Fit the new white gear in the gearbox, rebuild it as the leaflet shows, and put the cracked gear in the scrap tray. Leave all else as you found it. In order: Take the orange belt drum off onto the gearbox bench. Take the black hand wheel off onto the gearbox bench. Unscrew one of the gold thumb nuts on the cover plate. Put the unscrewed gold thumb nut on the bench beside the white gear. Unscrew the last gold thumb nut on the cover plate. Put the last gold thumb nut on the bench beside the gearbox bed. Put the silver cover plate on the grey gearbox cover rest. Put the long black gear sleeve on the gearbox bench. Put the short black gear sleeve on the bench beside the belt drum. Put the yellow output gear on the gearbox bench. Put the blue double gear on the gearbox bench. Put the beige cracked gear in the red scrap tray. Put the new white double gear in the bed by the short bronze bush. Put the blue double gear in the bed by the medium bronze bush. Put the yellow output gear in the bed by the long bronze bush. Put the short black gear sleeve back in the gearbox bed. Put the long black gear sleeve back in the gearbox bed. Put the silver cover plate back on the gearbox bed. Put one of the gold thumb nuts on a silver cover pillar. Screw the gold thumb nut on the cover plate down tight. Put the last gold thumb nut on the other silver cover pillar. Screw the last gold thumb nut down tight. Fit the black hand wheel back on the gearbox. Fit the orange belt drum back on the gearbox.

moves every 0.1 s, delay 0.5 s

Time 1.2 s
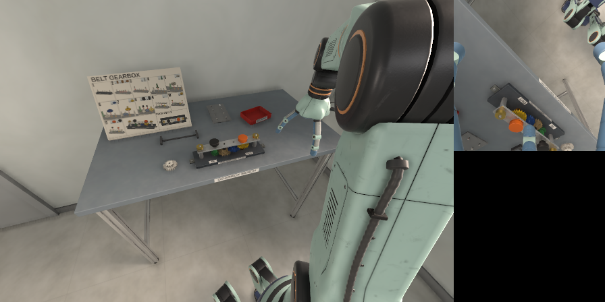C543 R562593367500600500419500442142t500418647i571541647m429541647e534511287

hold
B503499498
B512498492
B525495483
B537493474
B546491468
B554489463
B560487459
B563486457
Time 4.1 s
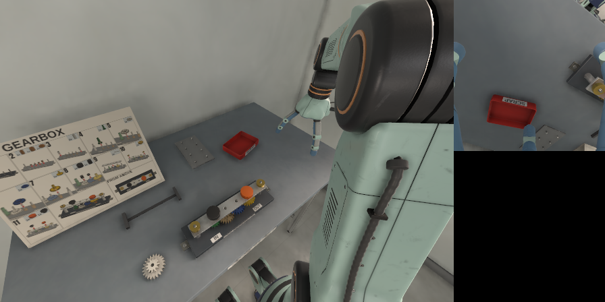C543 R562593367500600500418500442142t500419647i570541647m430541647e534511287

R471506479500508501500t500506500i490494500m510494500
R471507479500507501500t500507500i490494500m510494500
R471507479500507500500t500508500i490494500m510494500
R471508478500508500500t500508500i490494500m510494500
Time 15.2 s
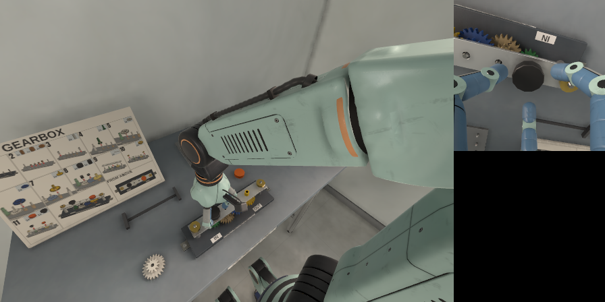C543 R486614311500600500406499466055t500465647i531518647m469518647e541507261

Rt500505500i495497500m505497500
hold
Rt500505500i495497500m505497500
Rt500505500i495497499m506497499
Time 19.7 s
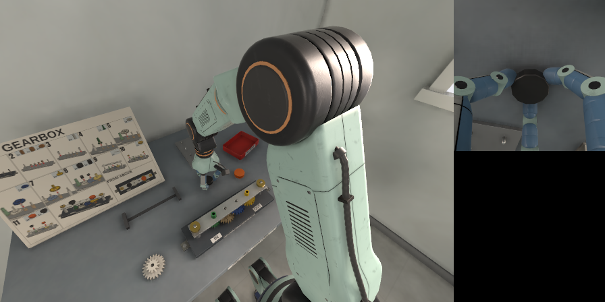C543 R478636354499600499406499466034t500475646i523513646m479513646e514519296

Rt500496500i503502500m497502500
Rt500492500i506504500m493504500
R500500500t500492500i506504500m492504500
Rt500496500i504502500m495502500
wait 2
R500499500
R500490500
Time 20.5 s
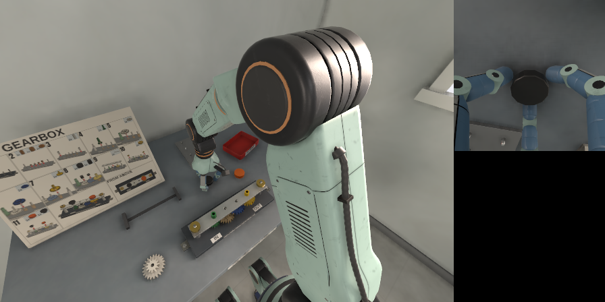C543 R478637353500600499406499466044t500469646i527515646m474515646e514519297

R500478499500501500500t500502500i497499500m502499500
R500473494500514500500t500504500i496498500m503498500
R499474487500531499500i496498500
R498478478500541499500t500504500i496498500m503498500
R498482472500545500500m503498500
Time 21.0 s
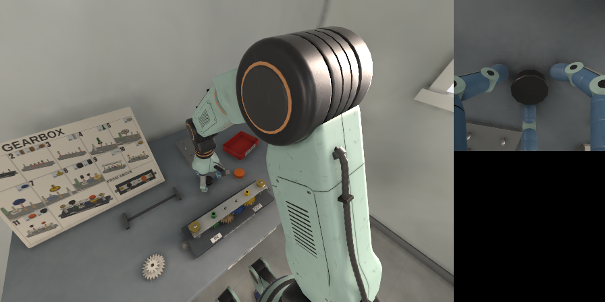C543 R478636353499600499406499466054t500465646i531517646m470517646e514519296

R498485468499546500500t500505499i493496498m507496498
R497487466499546500500t500501501i499499500m501500501
R497489465499546500500t500508498i489494496m510495497
R497490464499546500500t500499501i502501501m499501501
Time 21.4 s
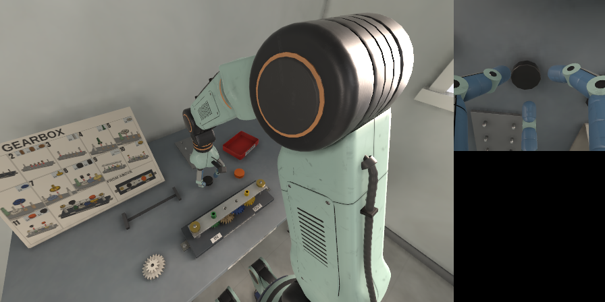C543 R478626351500600500401500488047t500469646i527516646m472516646e518515290

R497491463499546500500
R497493464499545501500
R497494464499546501500
R497495465499546500500t500499500
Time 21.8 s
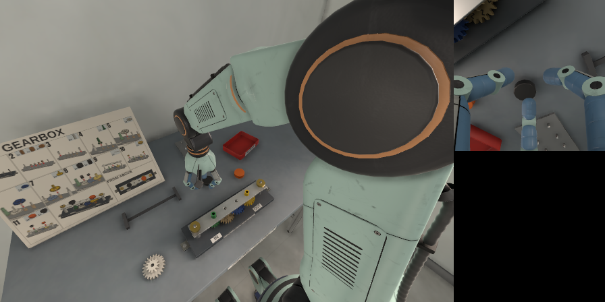C543 R477619337500600500415500553037t500473646i522513646m477513645e523511280

R497497467499546500500
R498498471499544500500
R498501476499542500500
R499503483499536500500
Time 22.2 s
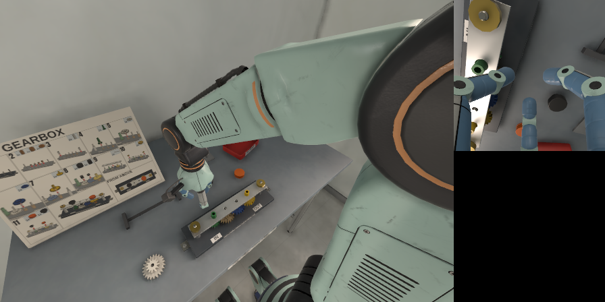C543 R475615322500600500468500595038t500472647i523513646m477514646e531508271

R499503492499523500500
hold
hold
hold
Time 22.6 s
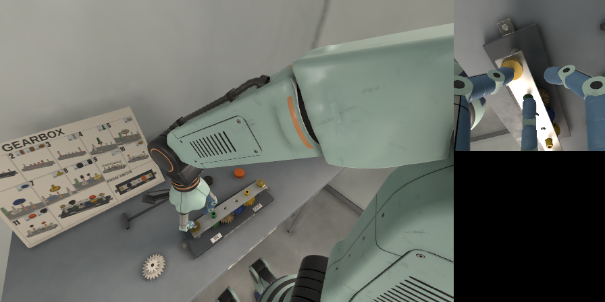C543 R474614307500600501534499594039t500471647i524514646m476514646e537507267

R500506499500500501500
R500512499
R500513499
R500511500
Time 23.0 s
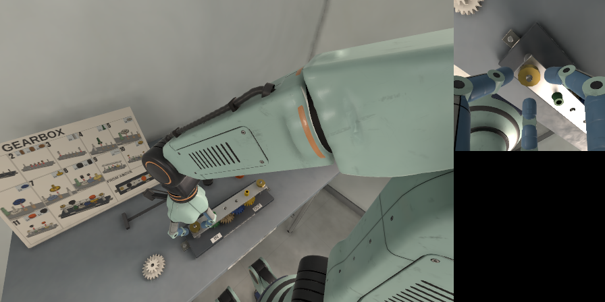C543 R473615303500600500565500576040t500471647i524514646m476514646e539507267

hold
hold
R500500500
Rt500505500i496498500m504498500
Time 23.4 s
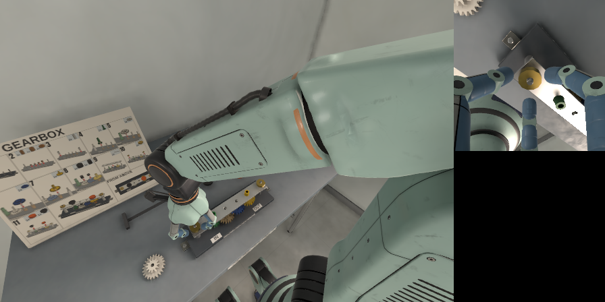C543 R473617303500600500565501576040t500471647i524514646m476514646e538507268

hold
Rt500505500i496498500m504498500
Rt500505500i496497500m504498500
Rt500505500i496497500m504498500
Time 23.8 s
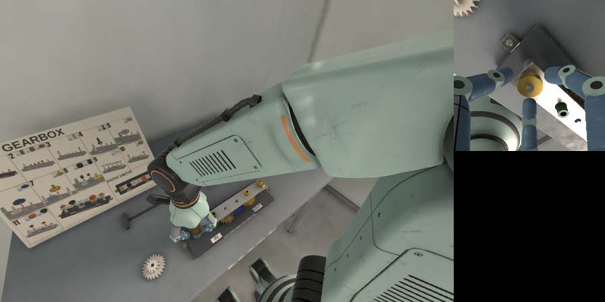C543 R473620303499600500565501576040t500471647i524514646m476514646e536507268

Rt500505500i496497500m504498500
Rt500503500i500500499m499500500
R500501500t500504498i493496497m506496497
Rt500509495i487493493m513492493
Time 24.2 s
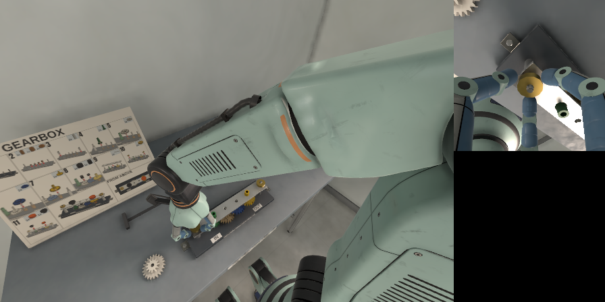C543 R473620303499600500565501576030t500477647i520512647m480512646e536507268

Rt500513494i483490491m517490491
Rt500512494
Rm516492492
hold
hold
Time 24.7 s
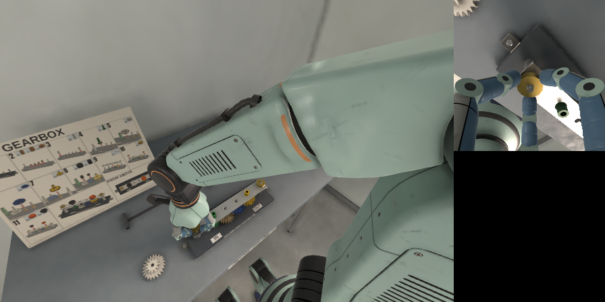C543 R473620303499600500565501576025t500481647i518511647m481511647e536507268

R500500500500479500500
R500500500500457500500
R500500500500449500500
R500500500501448500500
R500500500501447500500
R499500500500447500500
R499500500500448500500
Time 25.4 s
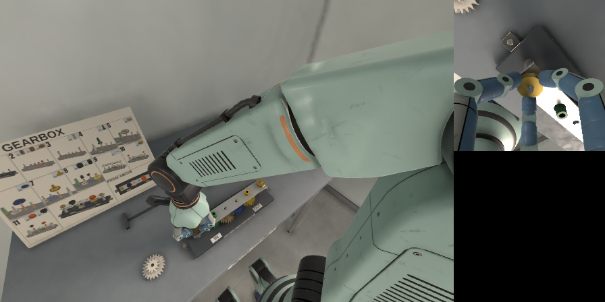C543 R473620303500600500555501583023t500482646i517510646m482510646e536507269

R499500500500447500500
R499500500500448500500i485490492m517494492
R499500500500448500500
R499500499500448501500
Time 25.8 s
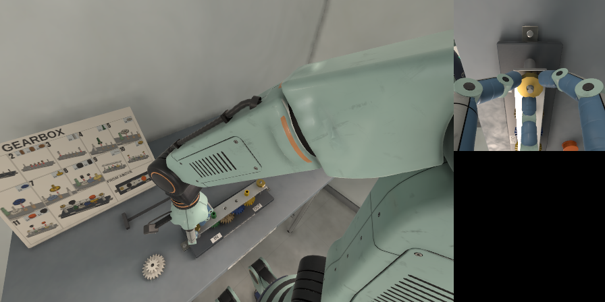C543 R474620303500600500481500598023t500482646i517510646m482510646e536507268

R499500499500449501500
R499500499501448500500
R499500499501447500500
R499500499500448500500
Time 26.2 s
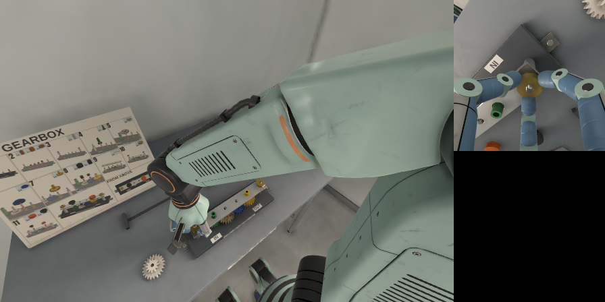C543 R473620303500600500417500556023t500481646i517510646m482510646e536507269

R499500499500448500500
R499500499500448500500
R500500499500447500500
R500500499500448501500
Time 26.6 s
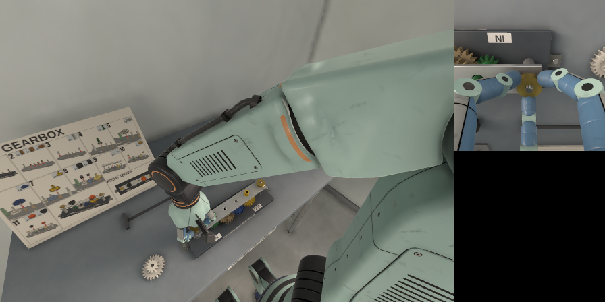C543 R473620303500600500402500481023t500481646i516510646m482510646e536507268

R500500499501448501500
R500500499501448500500
R499500499500448500500t500510496i489493495m512495495
R499500499500448500500t500503499i496498499m504498499
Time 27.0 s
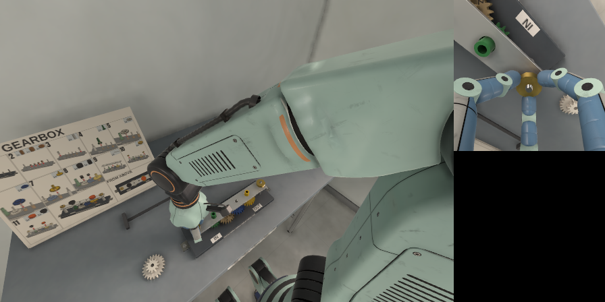C543 R473620303500600499444500417023t500480646i517509646m482510646e536507269

R500500499500452500500t500499500i500501500m499500500
R500500499500469500500t500497500i502501500m497501500
Rt500495500i504502500m496503500
Rt500494500i505502499m495504500
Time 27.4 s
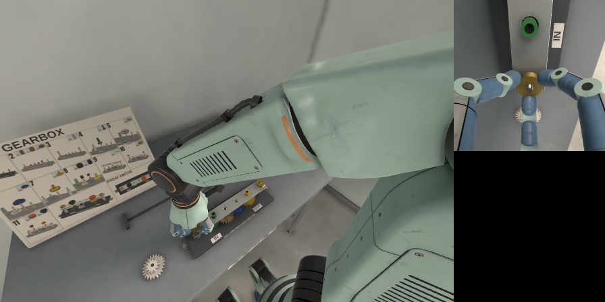C543 R473620303500600500519500402023t500481646i517509646m482510646e536507268

Rt500496500i504503499m497502500
R500500500500504500500i502502500
R500500500500523500500
R500500500500544500500
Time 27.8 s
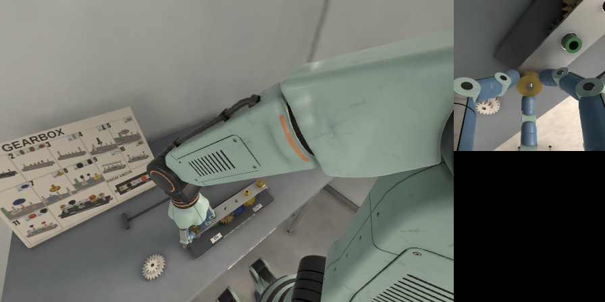C543 R473620303500600500574500433027t500478646i519511647m481510646e536507269

R500500500500553500500
R500500500500555500500m500501500
R500500500499556500500
R500500500499556500500
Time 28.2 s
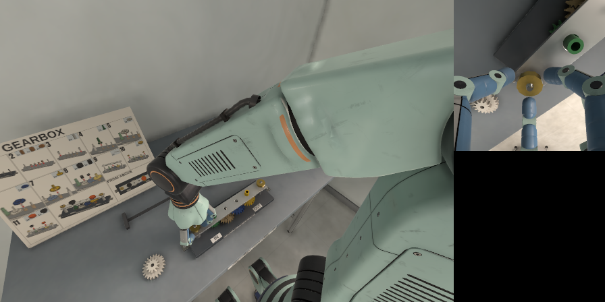C543 R473620302500600500574500433037t500473646i524513646m477513646e536507269

R500500500500556500500
R500500500500555500500
R500500500499555500500
R500500500499555500500
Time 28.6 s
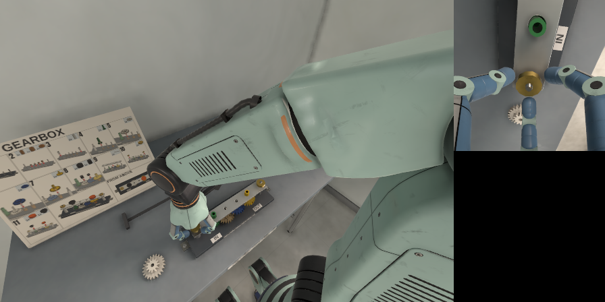C543 R473620302500600500510500401037t500473646i524514646m477513646e536507268

R500500500499555499500
R500500500499556500500
R500500500500556500500
R500500500500555500500
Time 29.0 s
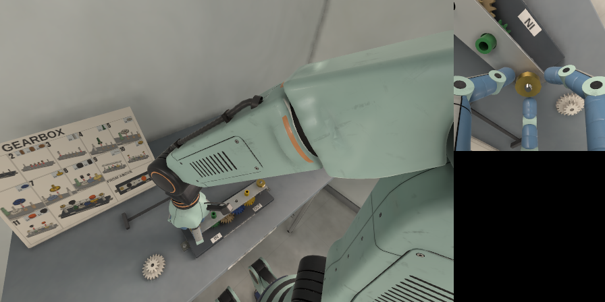C543 R473620302499600500433500426038t500473646i524514646m477514646e536507268

R500500500499555500500
R500500500499555500500
R500500500500555500500
R500500500500555500500
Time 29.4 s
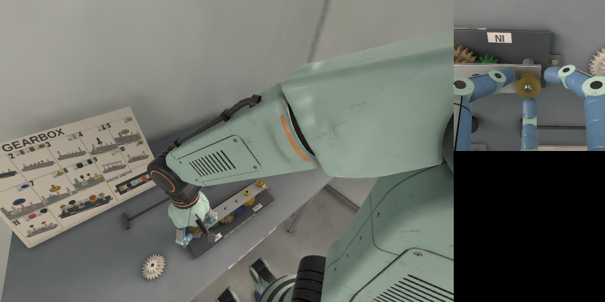C543 R473620302499600499400499500038t500473646i524514646m477514646e536507268

R500500500499556500500
R500500500499556500500
R500500500499556500500
R500500500500556500500
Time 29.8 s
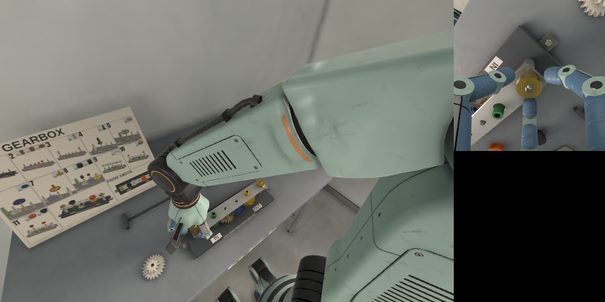C543 R473620302499600500433500574038t500473646i524514646m477514646e536507268

R500500500500556500500
R500500500500556500500
R500500500499556500500
R500500500499555500500t500504500i496498500m503498500
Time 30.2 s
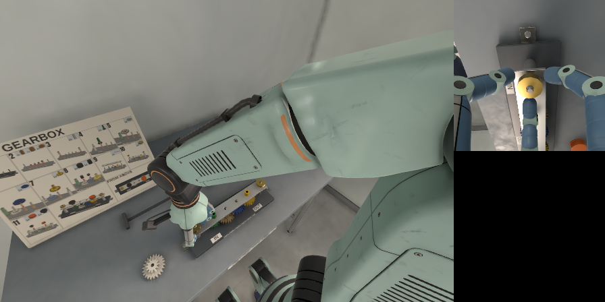C543 R473620302499600500509501600038t500473646i524514646m477514646e536507268

R500500500500556499500
R500500500500551499500t500504500i496498500m503498500
R500500500500532500500t500504500i496498500m503498500
R500500500500512500500t500504500i496498500m503498500
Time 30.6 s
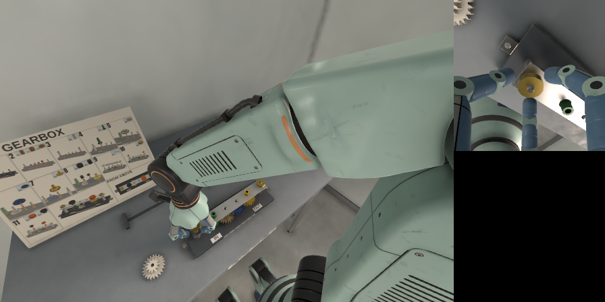C543 R473620303499600500580501560038t500473646i524514646m477514646e536507268

Rt500504500i496497500m503498500
Rt500499500i500500499m503498500
R500500500500496500500t500501499i498499499m500499500
R500500500500477500500t500506497i492495496m505497497
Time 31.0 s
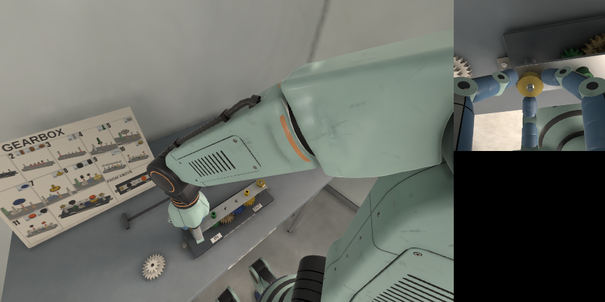C543 R473620303500600500599500484030t500477646i520512646m480512646e536507269

R500500500500456500500t500511496i486492494m511494495
R500500500500446501500i487491493m513495494
R500500500500444501500t500511496i486490493m514494494
R500500500501443500500t500511495i485488491m516494492
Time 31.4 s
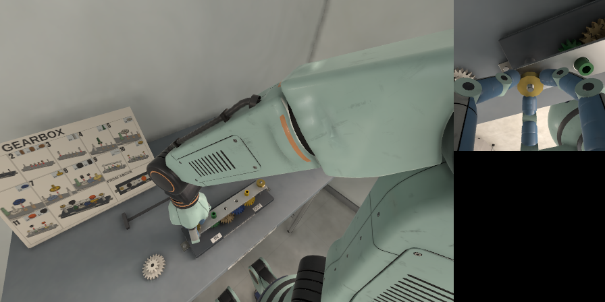C543 R473620303500600500596500473026t500479647i519511647m482510647e536507269

R500500500501444500500t500512495i484488491m517494492
R500500500500444500500
R500500500500445500500
R499500500500444500500
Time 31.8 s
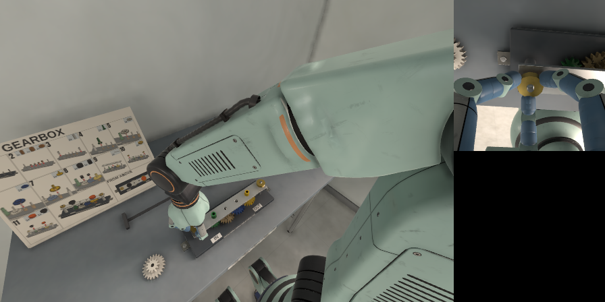C543 R473620303500600499596500526023t500481646i517511646m483509646e536507268

R499500500500444500500
R499500500500444501500
R499500500500444501500t500511495i485487491m518494492
R499500500501444500500
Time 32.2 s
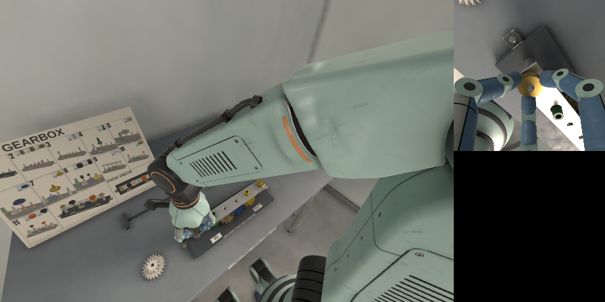C543 R474620302500600500544500590022t500482646i517511646m483509646e536507268

R498500500501444500500
R498500499500444500500i485487491m518495491
R499500499500445500500
R499500499500445500500
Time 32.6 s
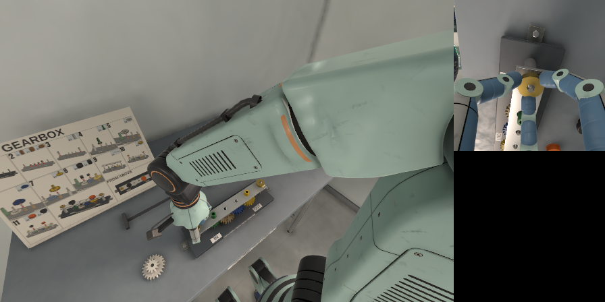C543 R474620302500600499463500593022t500482646i517511646m483509646e536507268

R499500498500445500500
R499500498500444501500
R499500498500444501500m518496491
R500500498501444500500
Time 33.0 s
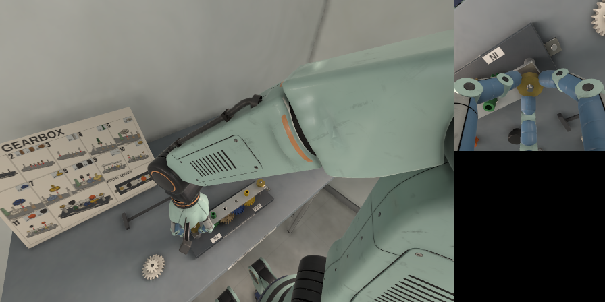C543 R474620303500600500406500535022t500481646i517511646m483509646e536507268

R500500498501443500500
R500500498500443500500
R501500498500444500500
R501500499500445500500m517497492
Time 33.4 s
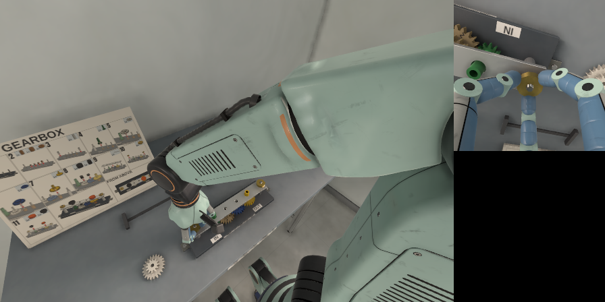C543 R473620303500600499411499455022t500481646i517510646m483509646e536507268

R501500499500444500500t500510496i488492494m512496495
R501500499500445500500t500503499i496497499m504499499
R501500499500447500500t500499500i501500500m499500500
R501500499500467500500t500497500i503501500m498502500
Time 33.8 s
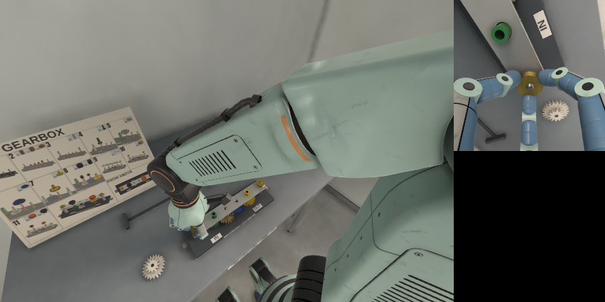C543 R473620303500600500475500403022t500481646i518509646m484509645e536507268

R500500500500488500500t500495500i504502500m496503500
R500500500t500494500i505503500m495504500
Ri503502500
Rt500498500
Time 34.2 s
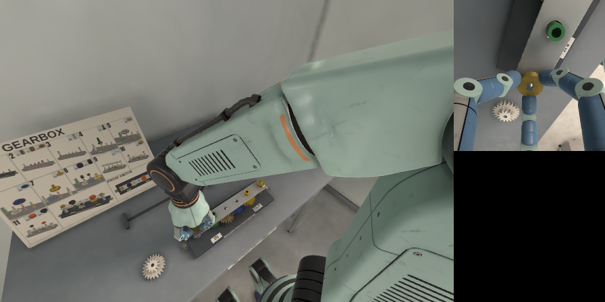C543 R473620303500600500554500416023t500481646i518510647m483509646e536507268

R500500500500504501500
R500500500500523500500
R500500500500544500500
R500500500500554500500
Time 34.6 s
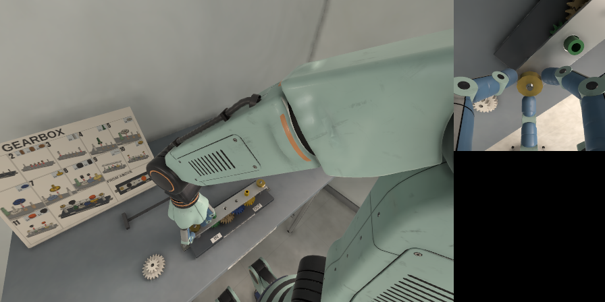C543 R473620303500600500576500435033t500475647i522512647m479512646e536507268

R500500500499555500500
R500500500499556500500
R500500500499556499500
R500500500500556499500
